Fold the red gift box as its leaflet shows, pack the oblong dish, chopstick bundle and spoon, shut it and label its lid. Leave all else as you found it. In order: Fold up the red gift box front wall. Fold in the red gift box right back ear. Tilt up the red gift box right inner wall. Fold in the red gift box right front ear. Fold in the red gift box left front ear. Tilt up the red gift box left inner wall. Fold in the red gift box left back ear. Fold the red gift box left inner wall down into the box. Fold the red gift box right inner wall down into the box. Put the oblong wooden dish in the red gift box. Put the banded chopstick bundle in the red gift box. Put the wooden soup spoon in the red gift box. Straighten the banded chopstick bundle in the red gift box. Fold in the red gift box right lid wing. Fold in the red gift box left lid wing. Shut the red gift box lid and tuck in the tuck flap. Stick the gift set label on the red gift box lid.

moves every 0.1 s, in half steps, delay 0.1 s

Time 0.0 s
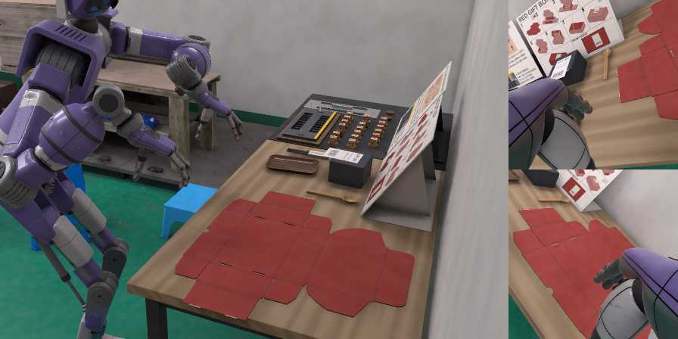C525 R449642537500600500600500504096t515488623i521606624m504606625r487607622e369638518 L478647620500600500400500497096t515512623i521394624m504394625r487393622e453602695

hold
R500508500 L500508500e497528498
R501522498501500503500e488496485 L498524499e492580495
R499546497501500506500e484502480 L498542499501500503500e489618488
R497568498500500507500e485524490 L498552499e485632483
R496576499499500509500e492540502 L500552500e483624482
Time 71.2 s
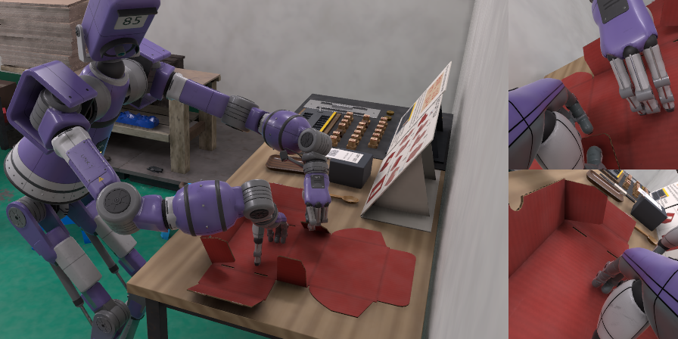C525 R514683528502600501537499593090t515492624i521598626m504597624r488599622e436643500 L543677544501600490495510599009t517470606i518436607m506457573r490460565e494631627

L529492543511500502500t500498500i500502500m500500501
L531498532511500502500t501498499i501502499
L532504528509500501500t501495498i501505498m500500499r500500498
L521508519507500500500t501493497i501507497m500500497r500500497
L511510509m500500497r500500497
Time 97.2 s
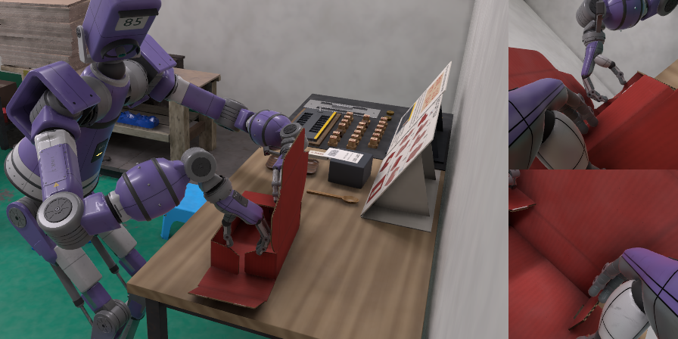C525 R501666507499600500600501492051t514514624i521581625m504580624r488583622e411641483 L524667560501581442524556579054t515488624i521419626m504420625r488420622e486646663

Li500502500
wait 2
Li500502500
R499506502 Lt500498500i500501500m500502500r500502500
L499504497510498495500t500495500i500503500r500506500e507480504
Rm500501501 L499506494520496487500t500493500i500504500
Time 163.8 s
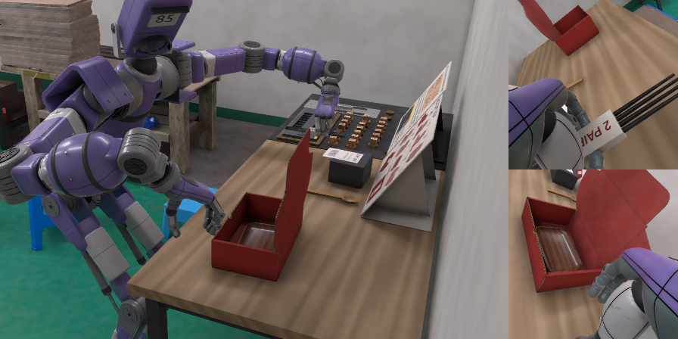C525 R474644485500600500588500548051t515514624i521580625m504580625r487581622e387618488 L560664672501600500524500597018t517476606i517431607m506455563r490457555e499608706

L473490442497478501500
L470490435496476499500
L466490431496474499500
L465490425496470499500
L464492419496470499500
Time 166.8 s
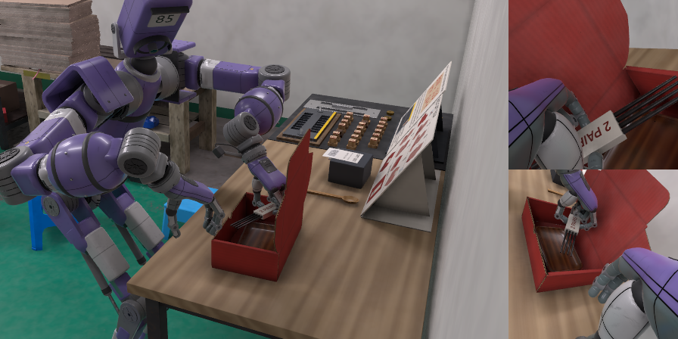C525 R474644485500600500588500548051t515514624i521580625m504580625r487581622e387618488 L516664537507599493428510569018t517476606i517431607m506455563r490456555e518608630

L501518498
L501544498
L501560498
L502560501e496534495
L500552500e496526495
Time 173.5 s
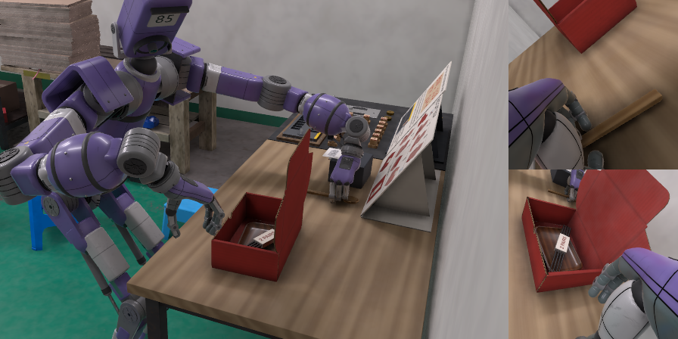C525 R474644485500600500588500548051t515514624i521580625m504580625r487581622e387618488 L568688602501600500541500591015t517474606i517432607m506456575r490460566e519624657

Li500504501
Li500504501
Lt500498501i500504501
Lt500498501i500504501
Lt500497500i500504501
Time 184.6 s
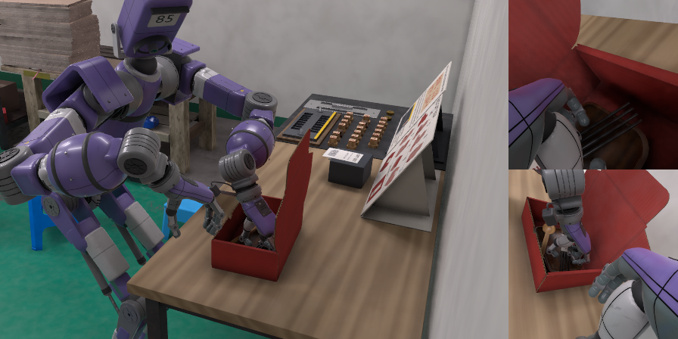C525 R474644485500600500588500548051t515514624i521580625m504580625r487581622e387618488 L510684524493600506422491562028t517482607i517423608m506456574r490460566e508623611

Lt500494500i500505500
hold
Lt500496499i500505500
Li500505500
Li500505500
Lt500499500i500505500
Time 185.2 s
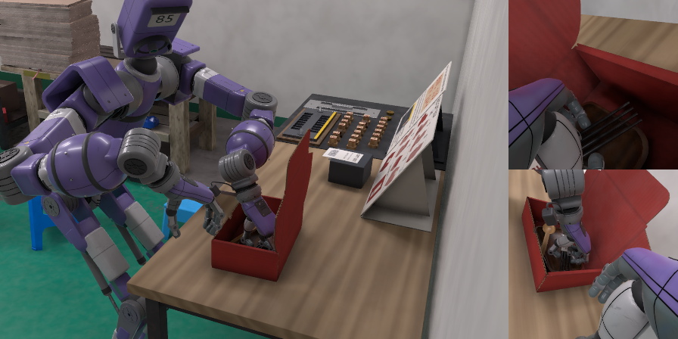C525 R474644485500600500588500548051t515514624i521580625m504580625r487581622e387618488 L510684524493600505422491562019t517477606i517430608m506456574r490460566e508623611

Lt501497500i501505500
Lt501496500i501505500
Lt500501500i500501500
Lt500498499i500502498m500500499r500500499
Lt500496498i501504497m500500497r500500497
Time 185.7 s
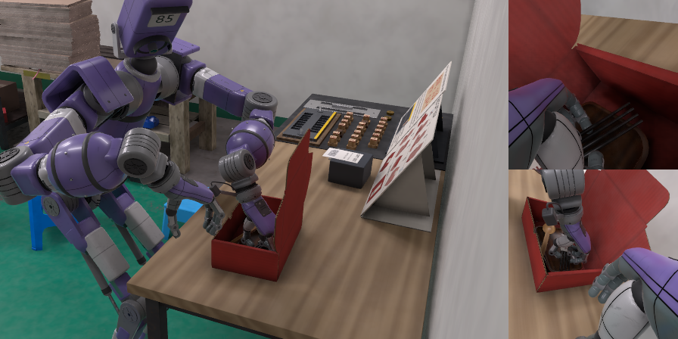C525 R474644485500600500588500548051t515514624i521580625m504580625r487581622e387618488 L510684524493600505422491562014t517475606i518435609m506456574r490460566e508623611

Lt500494498i501505497m500500497
Lm500500497r500500497
Lt501495499i501506498m500500497r500500497
Lm500500497
Lt500497499i500504499m500500497r500499497
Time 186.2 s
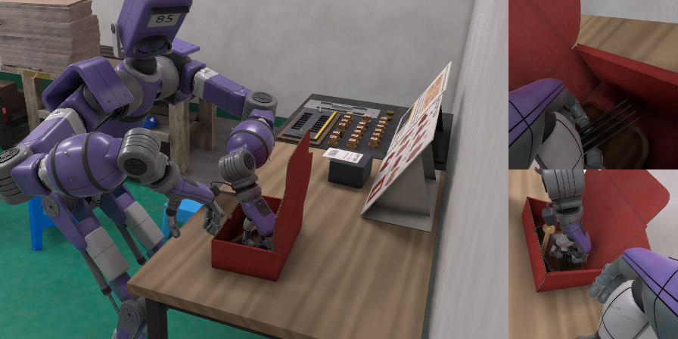C525 R474644485500600500588500548051t515514624i521580625m504580625r487581622e387618488 L510684524493600506422491562010t517472606i518438607m506456569r490460562e508623611

Li500503499m500500497
L500502500m500500497r500499497
Lm500500497
Lr500499498
Lt500497499i501504498m500499499r500499498
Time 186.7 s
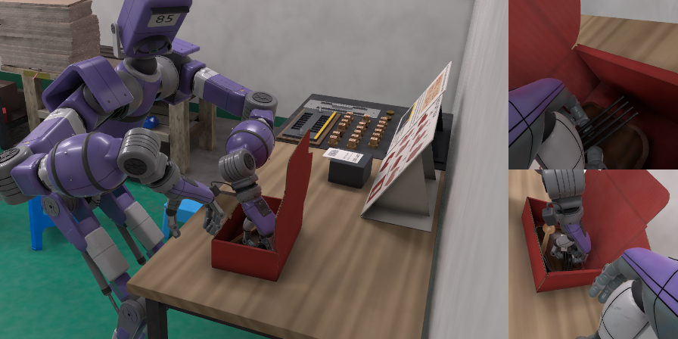C525 R474644485500600500588500548051t515514624i521580625m504580625r487581622e387618488 L510684524494600506422491562008t518470606i518439608m507456564r490458558e508623611

Lt499499499i500503498
Lt499499499
L499500502500502500500t499498499i501503498
L497498505500506500500i501504498
L495498508499508502500t499497498
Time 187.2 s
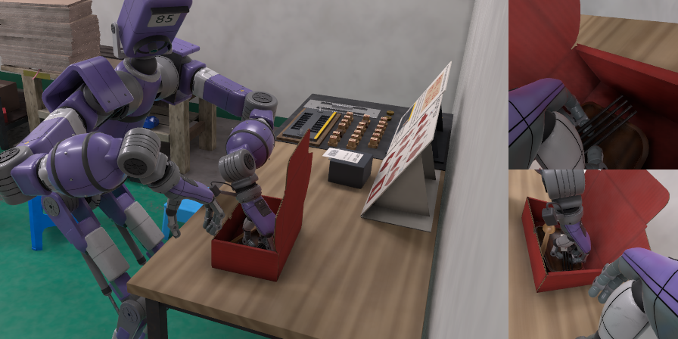C525 R474644485500600500588500548051t515514624i521580625m504580625r487581622e387618488 L510684524494600506422491562008t518470606i518440607m506455563r490457556e508623611

L493498510499510502500t500496498i501505498
L493498510500512500500
L493500510500514500500t499498499
L493504510500512500500m500501501r500500501
L495506511500510500500
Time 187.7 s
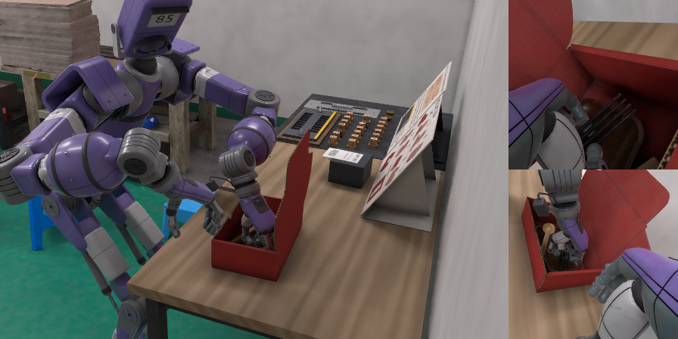C525 R474644485500600500588500548051t515514624i521580625m504580625r487581622e387618488 L508683527494600507429491570005t519468605i519440608m507454563r490457556e510623614

L496508507502508504500t499497499i500505498
L498510503509504508500i501506497r500500499
L499510502511500509500t499499500i500503499r500500499
L499510502509500508500t500501500i501500499r500500501
L499512502506500506500t500502500i501499499r500500501
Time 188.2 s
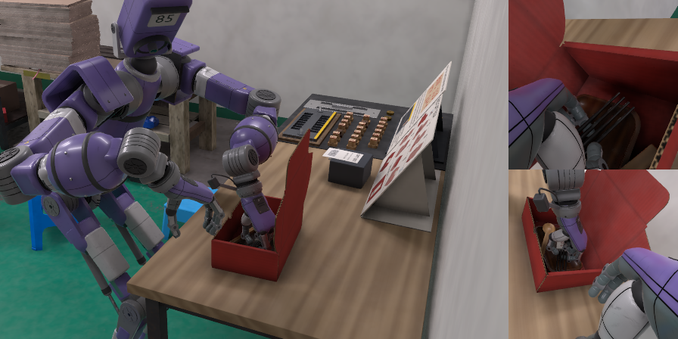C525 R474644485500600500588500548051t515514624i521580625m504580625r487581622e387618488 L507684528491599510433486573004t519467605i518440608m507455563r490457556e510623615

Lt499503501i500498499
Lt500501501i500500499m500500499
L501504498t500501500i500500499
L502500497498500499500t499506501i499493500m500500501r500501501
L502500497497500498500t498511502i498487500m500501505r500502504
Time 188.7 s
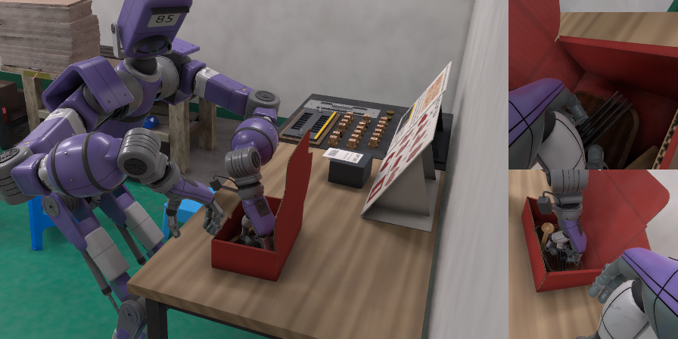C525 R474644485500600500588500548051t515514624i521580625m504580625r487581622e387618488 L507685528488598514434482573008t519470605i519439607m506455563r490457557e510623614

L503500495495500497500t498506500i498491500r500501505
L505500496495500497500t498506500i498489500m500501509r500501505
L504500498t499504500i499491500m500501508r500501504
Lt499502500i499493499m499501508r500501503
Lm499499506r500500502
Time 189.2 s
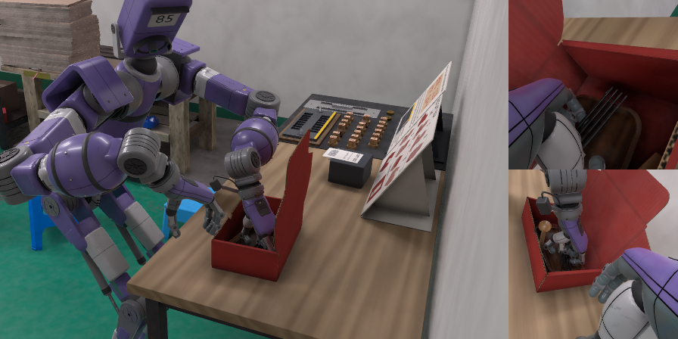C525 R474644485500600500588500548051t515514624i521580625m504580625r487581622e387618488 L508685527490599510434486573026t517481606i516423607m507457573r490459563e510624614

Li499500500m500499500
Li500502501m500500499r500500501
L503500499499494497500t500503501m500500498
L507498497496486495500
L507496497493480493500t500502500i500501500
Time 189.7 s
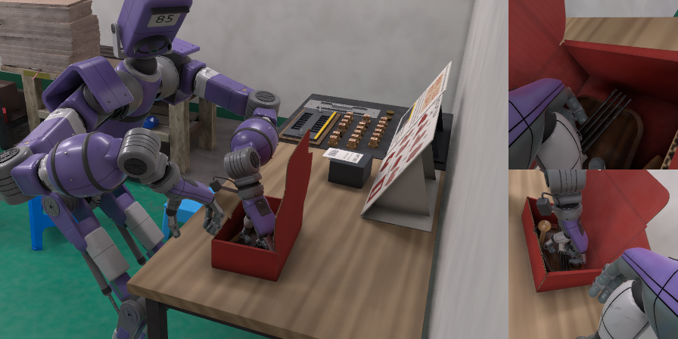C525 R474644485500600500588500548051t515514624i521580625m504580625r487581622e387618488 L509685527491599510431487571028t516482607i516422607m506457575r490460566e510624614

L506494502490476489500
L506494506490478489500e503494502
L506496509492480490500
L508496513495484492500
L510498518498488496500
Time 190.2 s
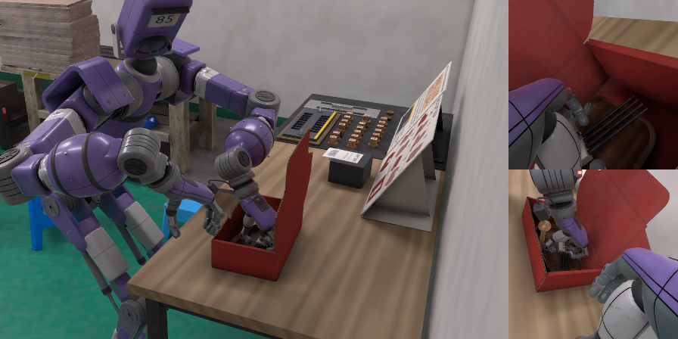C525 R474644485500600500588500548051t515514624i521580625m504580625r487581622e387619488 L510684527498600501419498559029t516484607i516423607m506457575r490460566e510623614

L512500522498490499500
L512500522500492500500
L509500515
L503500507500498500500
hold
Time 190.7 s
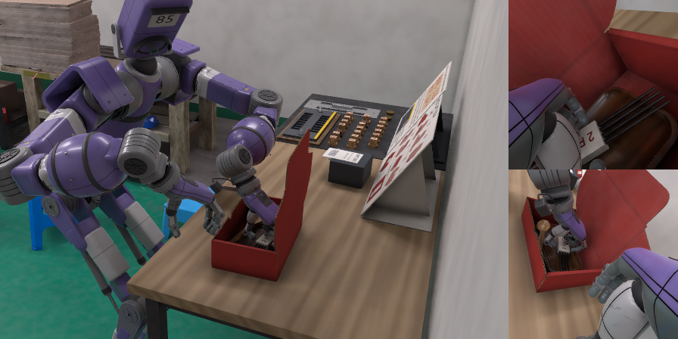C525 R474644485500600500588500548051t515514624i521580625m504580625r487581622e387619488 L513683532500600500414500552029t516484607i516423607m506457575r490460566e512624618

hold
Lt501495499i501505500
hold
Lt500495500i500505500
Li500505500
Li500505500
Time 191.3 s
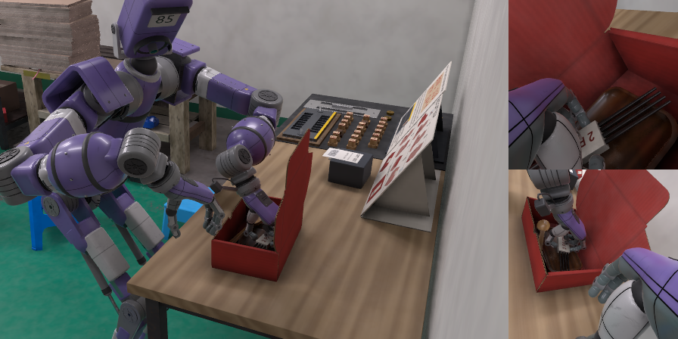C525 R474644485500600500588500548051t515514624i521580625m504580625r487581622e387619488 L513683532500600500414500551022t517479606i517428607m506457575r490460566e512624618

Lt501499500i501505500
Lt500501500i500502500
Lt500498499i500503499m500500498r500500499
Lt500494498i501506497m500500497r500500497
Lt500493498i501507497m500500497
Lt500493498i501509497m500500497r500500497
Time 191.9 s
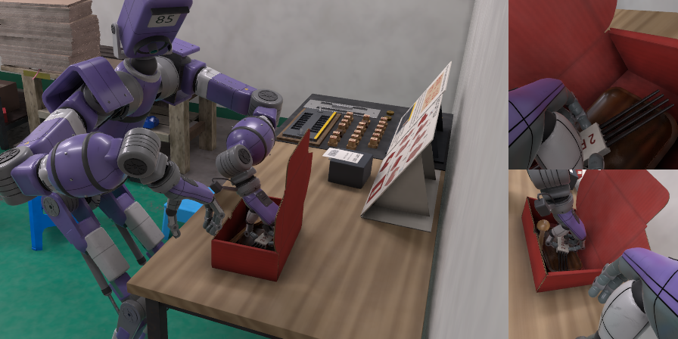C525 R474644485500600500588500548051t515514624i521580625m504580625r487581622e387619488 L513683532500600500414500551018t517478606i517432608m506457573r490460565e512624618

Lm500500497r500500497
Lt501493498m501500497
Lm501500497r500499497
hold
L500498500m500500497r500499497
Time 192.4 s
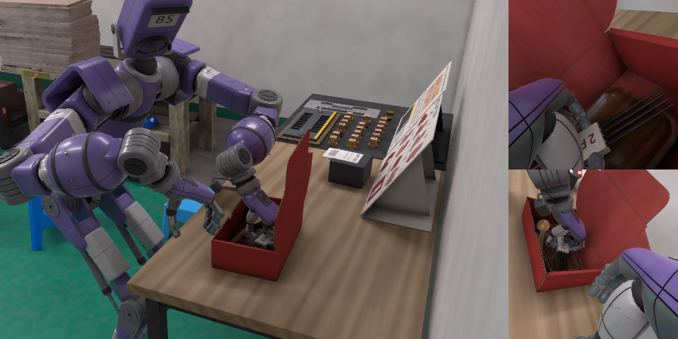C525 R474644485500600500588500548051t515514624i521580625m504580625r487581622e387619488 L513683532500600500414500551017t517476607i517432608m507456568r490459560e512624618

L502494501500502500500
L502492501500506500500t500493497m500500497r500499498
L502494501500510500500
L500496500500512500500
L499498502500514500500m500499499r500499499
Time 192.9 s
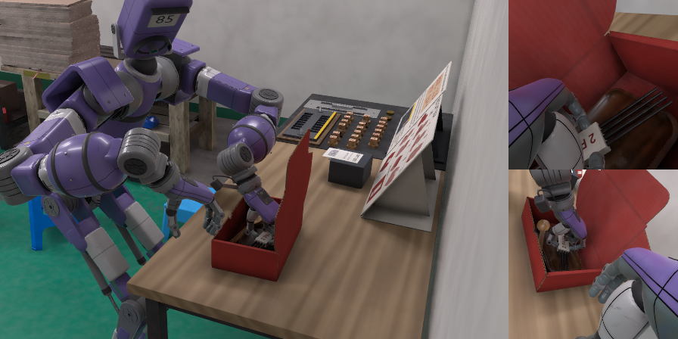C525 R474644485500600500588500548051t515514624i521580625m504580625r487581622e387619488 L513682533500600500416500554017t517476607i517432608m507456564r490458557e513623619

L499500502500516500500
L501500503500516500500
L502500501500512500500
L502502501500508500500
L500504500500506500500
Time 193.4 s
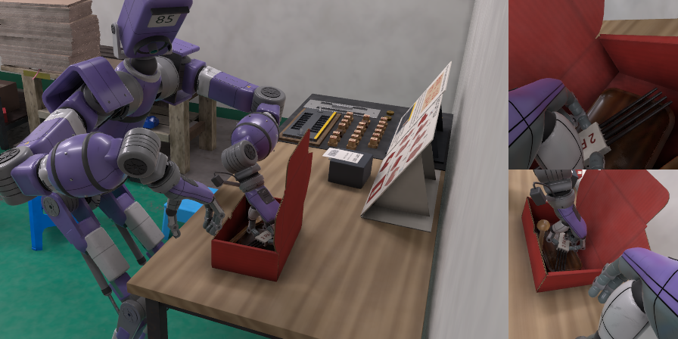C525 R474644485500600500588500548051t515514624i521580625m504580625r487581622e387619488 L514682533500600500424500565018t517476607i517432608m507455563r490457556e514623622

L499508502500504500500
hold
L502504501
hold
hold
